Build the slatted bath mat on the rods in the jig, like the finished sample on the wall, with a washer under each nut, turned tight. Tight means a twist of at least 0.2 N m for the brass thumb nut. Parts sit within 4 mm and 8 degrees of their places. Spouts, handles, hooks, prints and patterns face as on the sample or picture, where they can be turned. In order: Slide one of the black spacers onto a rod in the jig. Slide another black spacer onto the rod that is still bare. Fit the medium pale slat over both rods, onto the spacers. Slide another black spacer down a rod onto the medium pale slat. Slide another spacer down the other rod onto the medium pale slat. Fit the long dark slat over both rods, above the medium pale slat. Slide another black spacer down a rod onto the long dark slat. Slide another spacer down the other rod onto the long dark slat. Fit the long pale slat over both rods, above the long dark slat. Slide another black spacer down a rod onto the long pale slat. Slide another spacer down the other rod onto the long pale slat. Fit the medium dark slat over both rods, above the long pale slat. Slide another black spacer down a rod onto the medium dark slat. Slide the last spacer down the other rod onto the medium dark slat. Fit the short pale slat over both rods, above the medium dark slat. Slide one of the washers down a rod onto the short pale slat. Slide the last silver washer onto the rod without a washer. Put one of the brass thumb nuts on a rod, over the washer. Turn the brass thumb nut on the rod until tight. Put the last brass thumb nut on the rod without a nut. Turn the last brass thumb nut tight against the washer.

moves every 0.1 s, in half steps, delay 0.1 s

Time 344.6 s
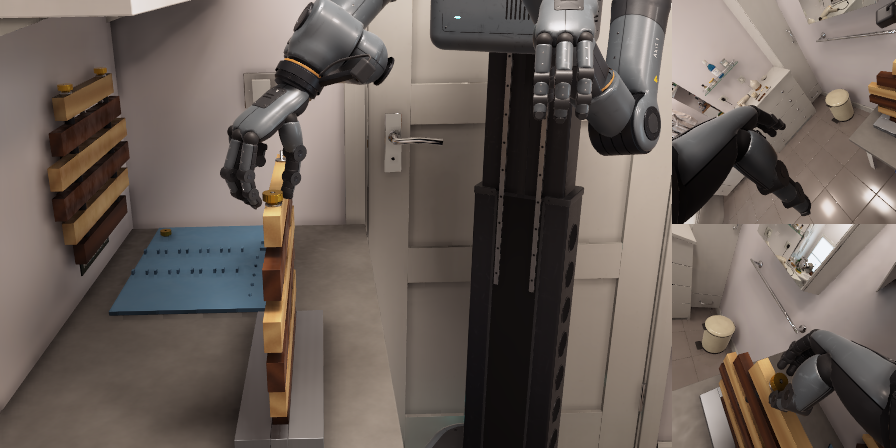C520 R480570477500600500418500442035t517521624i526572625m506572624r487540567e493538581 L568542478500600500523500597096t517513622i529394623m506393625r482393621e616564538

hold
hold
hold
R502498502t500506500i499494500m500495500
R504498504
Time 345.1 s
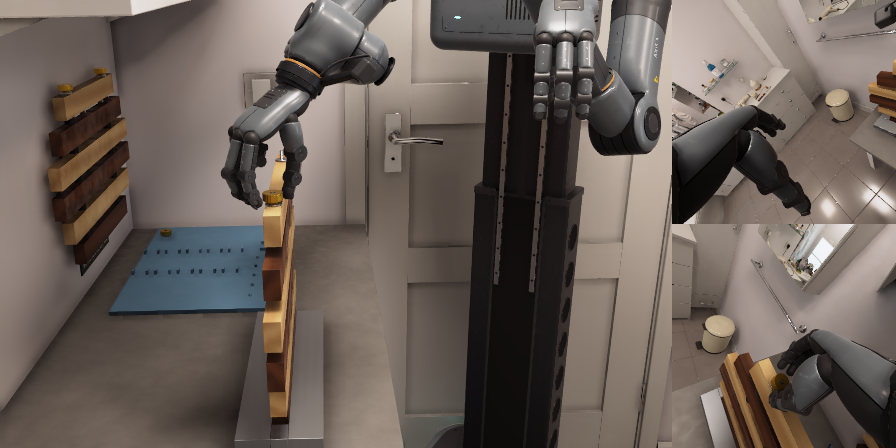C520 R481570476500600500418500442034t517521624i526572625m506572624r487540567e493538581 L568542478500600500523500597096t517513622i529394623m506393625r482393621e616564538

Rt500506500i499494500m500495500
R500500502500502500500t500505500i499494500m500495500
R500500500500516500500t500499500i499494500m500495500
R502500500500532500500i500499499m500495500
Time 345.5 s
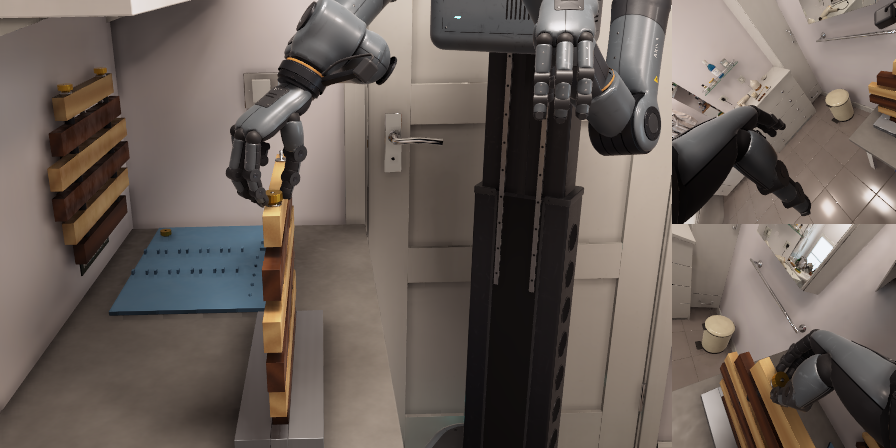C520 R481570477500600500417500444021t517527624i525565625m506565625r487540567e493538581 L568542478500600500523500597096t517513622i529394623m506393625r482393621e616564538

R502502500500538500500t500499499m500495500
R502500500500538500500m500495500
R502500502502536500500t500502500m500500499
R502500502502534502500t501513497i500495499m500496498r500500499
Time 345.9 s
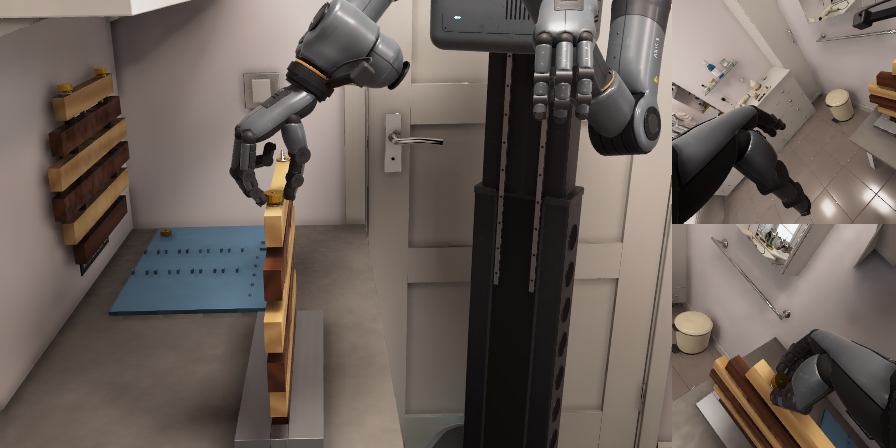C520 R481570477500600500405500470021t516524624i525564624m506561625r487540567e498537575 L568542478500600500523500597096t517513622i529394623m506393625r482393621e616564538

R502500500500532502500t503523494i499490498m500492496r500500497
R502500500500530500500t504528490i499486496m500487494
R502500500500528500500t505524492i499488496m500488494r500500497
R502500498500526500500t506525491i499486495m500488494r500500497
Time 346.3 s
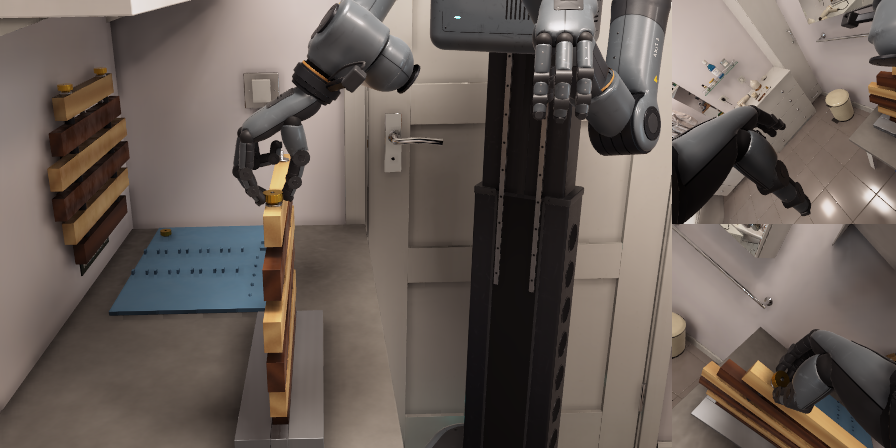C520 R481570477500600500400500494017t514529623i525564625m506561624r487540564e504534570 L568542478500600499523500597096t517513622i529394623m506393625r482393621e616564538

R502500500500524500500r500500497
R502500500500522500500r500500497
R502500498500514500500t507525491r500500497
hold
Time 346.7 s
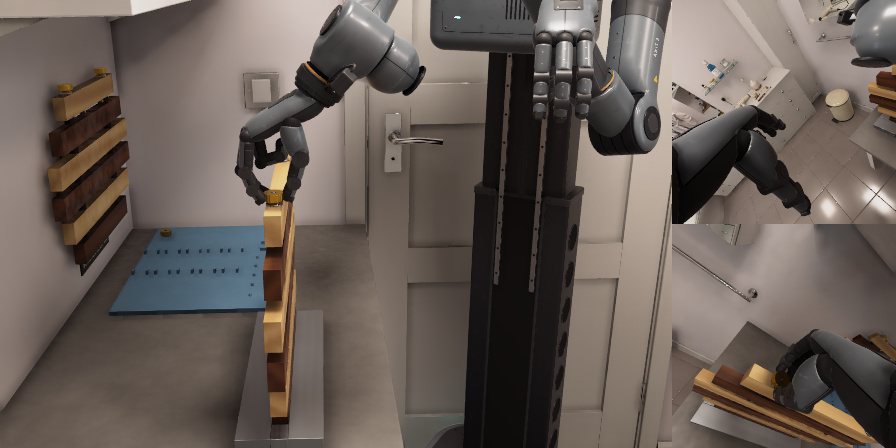C520 R481570477500600499401500511016t514529623i525564624m506560624r487540560e509531566 L568542478500600499523500597096t517513622i529394623m506393625r482393621e616564538

R500500500t508525491r500501498
hold
hold
R500500500500512500500r500501499
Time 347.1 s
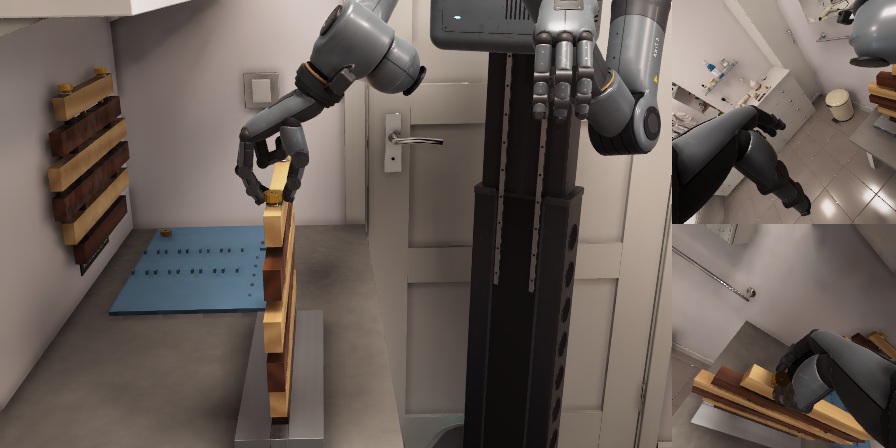C520 R481570477500600499401500511017t515529623i525564624m506560624r487541558e509530565 L568542478500600500523500597096t517513622i529394623m506393625r482393621e616564538

R502500500500520500500
R502500498502514500500
hold
R502500500500502500500
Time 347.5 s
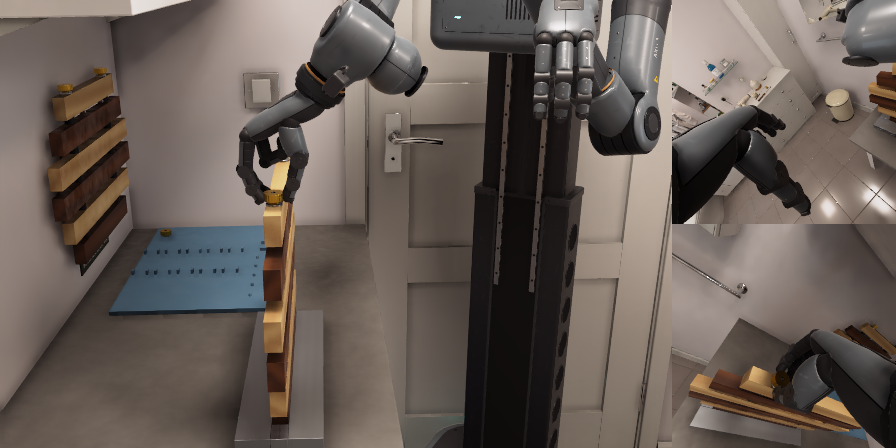C520 R481570477499600500402499521017t515529623i525564624m506561624r487542557e512527563 L568542478500600500523500597096t517513622i529394623m506393625r482393621e616564538

hold
R500500500
R500500500500504500500
R500500500500514500500t508525491m500489495r500501499
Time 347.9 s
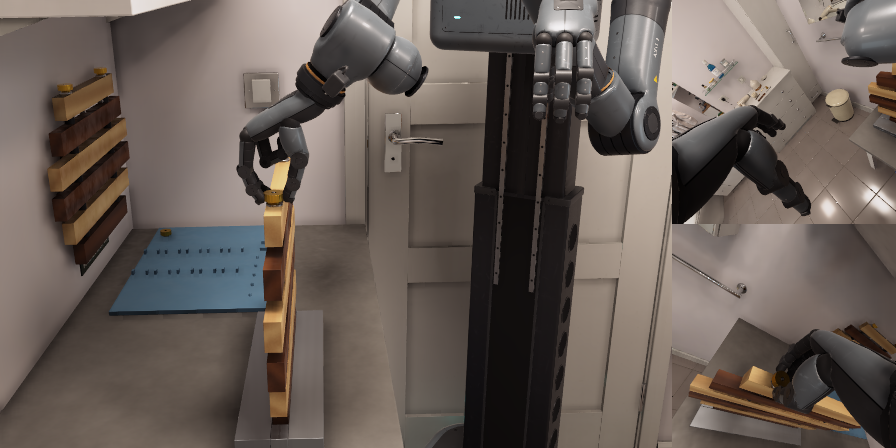C520 R481570477499600500402499521017t515529623i525564624m506560624r487542557e512527562 L568542478500600500523500597096t517513622i529394623m506393625r482393621e616564538

R502500500500520500500
R502500500500514500500
hold
hold
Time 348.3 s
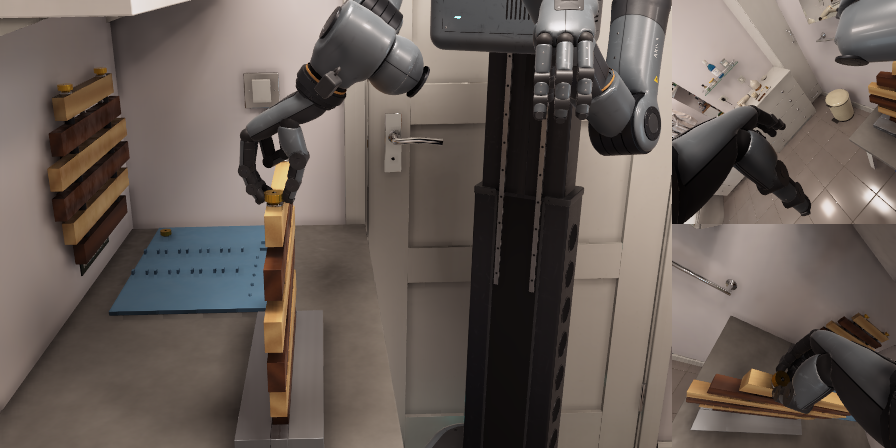C520 R481570477499600500405500531017t515529623i525564624m506561624r486543556e515524560 L568542478500600500523500597096t517513622i529394623m506393625r482393621e616564538

R500500500500490498500t508523493m500490496
R500500502500476498500t503511497i499494498m500495498
R498500502500462500500t499500500i500501500m500501500e453538536
R498500500500448500500t499499500
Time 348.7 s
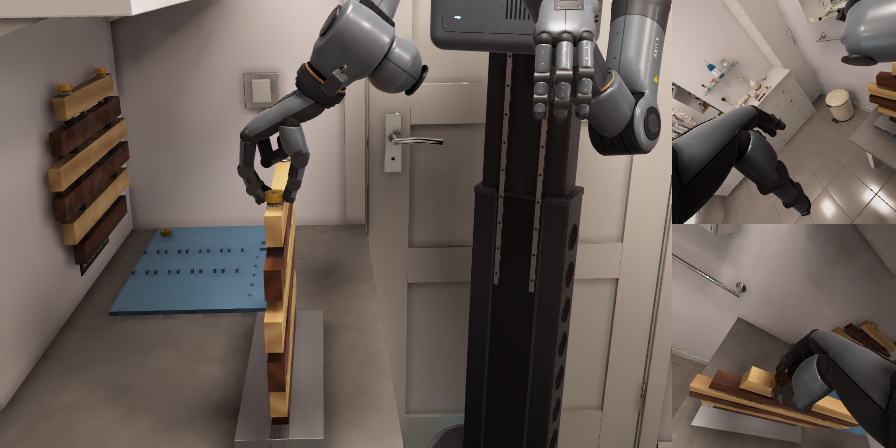C520 R482570477500600500402500518018t516528623i525565624m506561624r486543556e512527562 L568542478500600500523500597096t517513622i529394623m506393625r482393621e616564538

R498500498500428500500t499498500i500501500m500502500
R498498498500416500500t500498500i500501500m500502500
R498498500498424500500t500496500i500504500m500504500
R498498502498440500500t501494500i501507500m500509500r500498504e454514546
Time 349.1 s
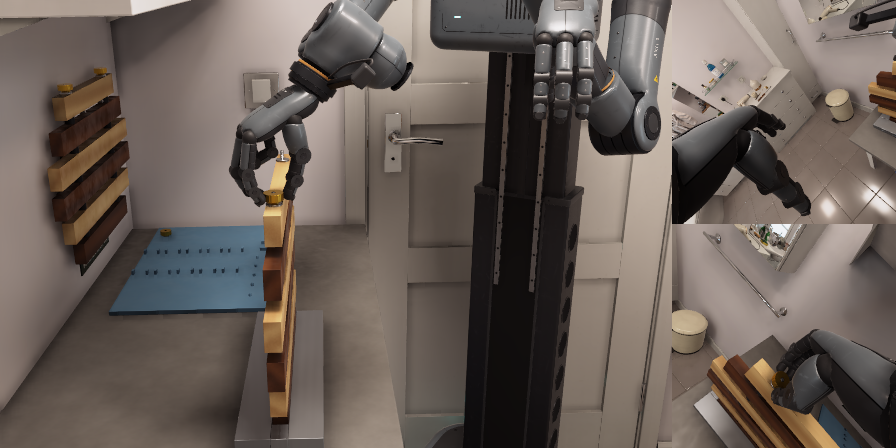C520 R481570477500600500407500464023t515526623i525567625m506564624r486543556e499536574 L568542478500600500523500597096t517513622i529394623m506393625r482393621e616564538

R502500504500466500500t501496500i501505500r500497506
R504500504500488498500r500498507
Rr500499506
R500500500r500500504
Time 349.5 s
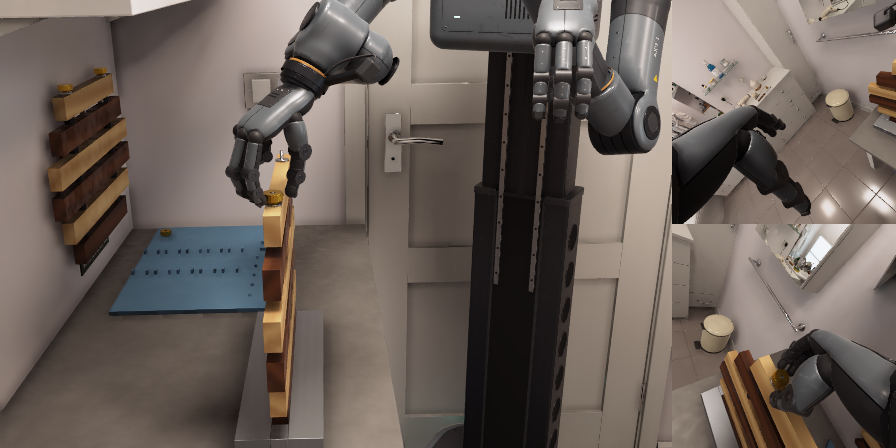C520 R482570478500600500417500444034t516521623i526572625m506572624r487540563e493539581 L568542478500600500523500597096t517513622i529394623m506393625r482393621e616564538

Rr500500503
hold
hold
hold
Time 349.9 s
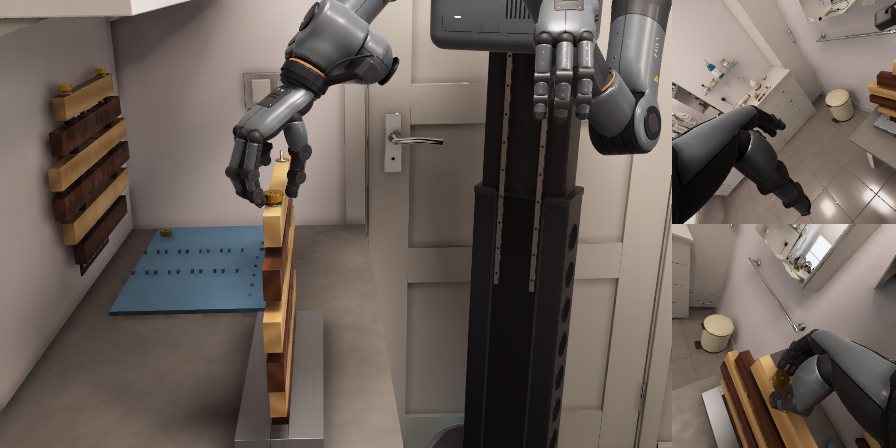C520 R482571478500600500417500444034t516521623i526572625m506572624r487540566e493539581 L568542478500600500523500597096t517513622i529394623m506393625r482393621e616564538

R500500498t501505500i500495500m500496500
R498500496
Ri500495500m500496500
R498498500500502500500t500503500i500495500m500496500
R500498500500516500500t500503500i500495500m500496500
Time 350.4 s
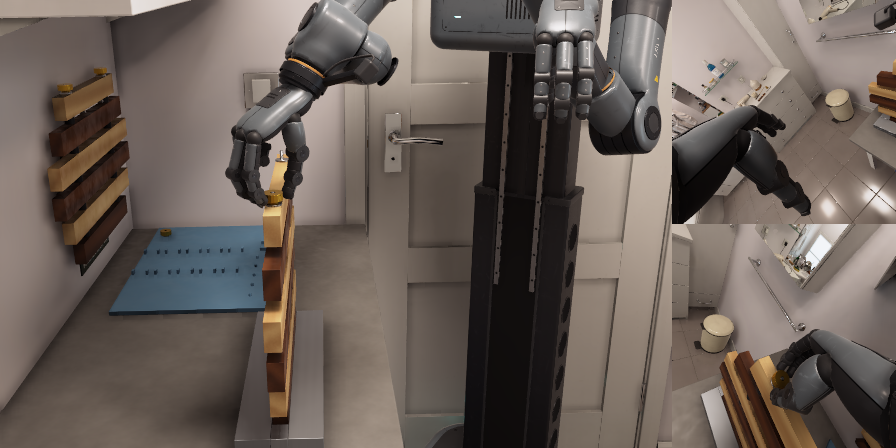C520 R481571477500600500417500444026t517526623i525568625m506568624r487540567e493538581 L568542478500600500523500597096t517513622i529394623m506393625r482393621e616564538

R502500500500532500500t500503500i500499500m500496500
R502500502500538500500t500499500m500496500
R502500502502538502500t500498500m500495500
R502500502502536502500m500495500
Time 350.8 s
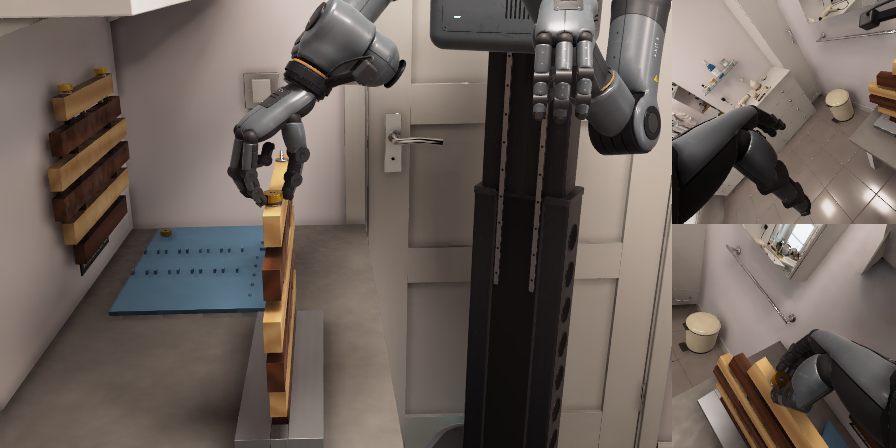C520 R481570477500600499408500461021t517527624i525566625m506564624r487540567e497538577 L568542478500600500523500597096t517513622i529394623m506393625r482393621e616564538

R502500502500534500500m500495500
R500500502500532500500t501508499i500495499m500498499r500500499
R500500500500530500500t501515497i499492498m500495497r500500497
R502500500500528500500t501513497i500494498m500497497
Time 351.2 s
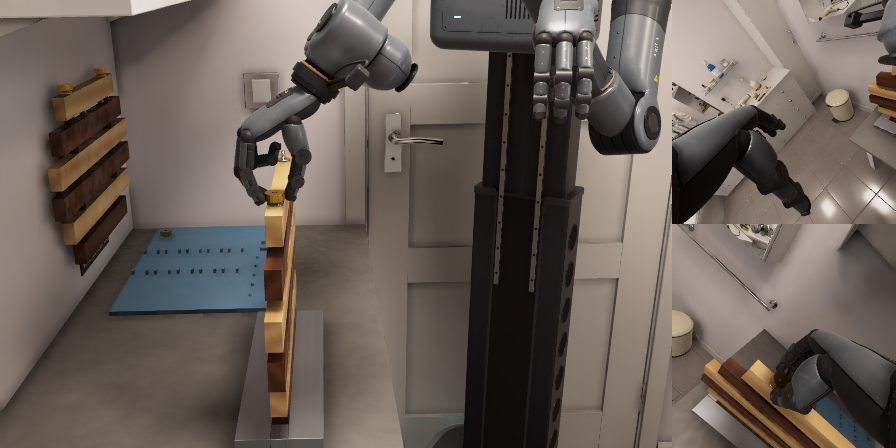C520 R481570477500600500401500487019t517526623i525565625m506559625r487540566e503535571 L568542478500600500523500597096t517513622i529394623m506393625r482393621e616564538

R504500500500524500500t502513496i499493498m500494497r500500497
R502500500500524500500t503515496i499491498m500493497r500500497
R500500500500522500500t504518495i499490497m500491496r500500497
R502500500500514500500t505520493i499489496m500490495r500500497
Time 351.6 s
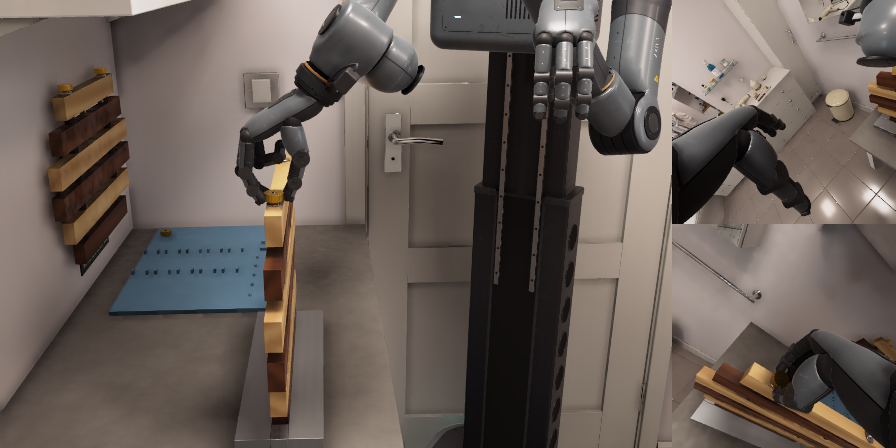C520 R481570477500600499400500508016t515529623i525564625m506560624r487540562e508531566 L568542478500600500523500597096t517513622i529394623m506393625r482393621e616564538

Rt506523492i499488496m500490495r500500497
Rt507524492i499487496
Rm500490496r500501498
R500500500500502500500t508523492
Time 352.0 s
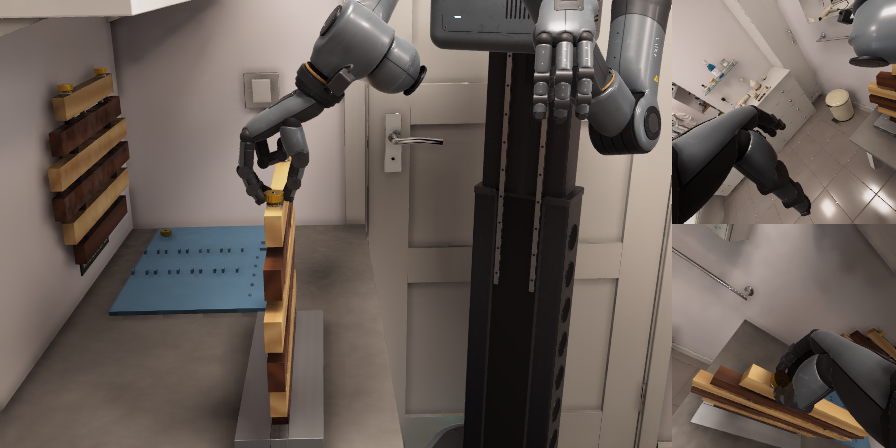C520 R481570477500600499401500513015t514530623i525564624m506559623r487540559e509530565 L568542478500600500523500597096t517513622i529394623m506393625r482393621e616564538

R500500500502512500500
R502500500502520500500i499486495r500501499
R502500500500514500500
hold
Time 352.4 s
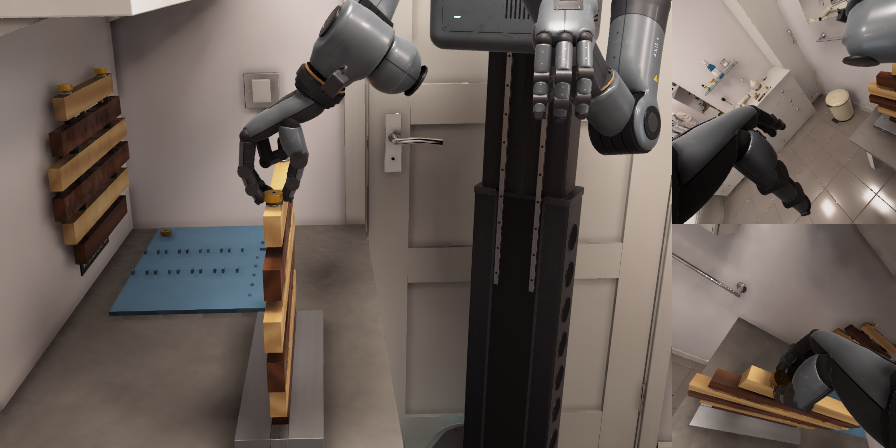C520 R481570477500600500402500522014t514530623i525564624m506558623r487542557e512528563 L568542478500600500523500597096t517513622i529394623m506393625r482393621e616564538

R500500500500502500500
hold
hold
R502500500500512500500t509523491i499485495m500492496r500501499
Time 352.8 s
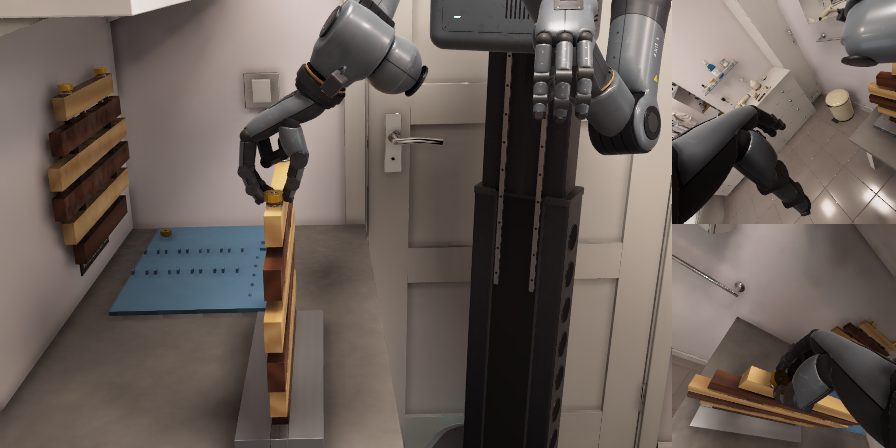C520 R481570477500600500403500523014t514530623i525564624m506558623r487542557e512527562 L568542478500600500523500597096t517513622i529394623m506393625r482393621e616564538

R502500500500522500500
R502500500500516500500
hold
hold
